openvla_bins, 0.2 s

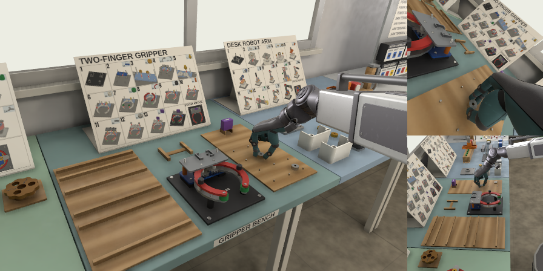R 178 55 945, -5 88 47, -80 -32 51, 15, tips 16 32 121, 24 62 123, 7 62 122, -8 30 75, -17 31 66. Base. Camera 510, 5 -88 -48

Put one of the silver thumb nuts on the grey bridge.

126 115 119 128 128 128 1 128 129 128 128 127 128 128 128 128 128 128 127 128 127 126 128 128 128
